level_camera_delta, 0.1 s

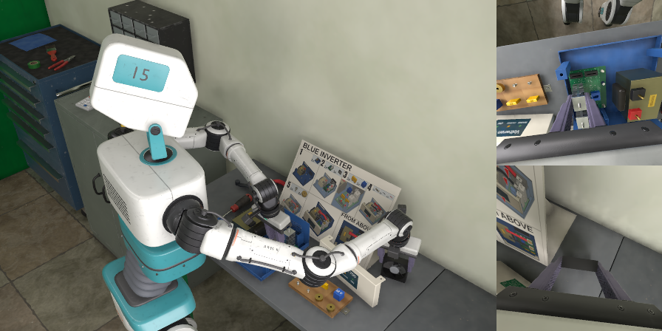R 426 1217 1165, 17 94 31, 88 0 -47, 79. L 54 1209 1258, 14 98 14, -68 -1 73, 27. Base. Camera 1285, -2 58 82, 100 4 0

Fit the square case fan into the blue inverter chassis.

R500500500500500500490 L500502500500500500518 B500500500
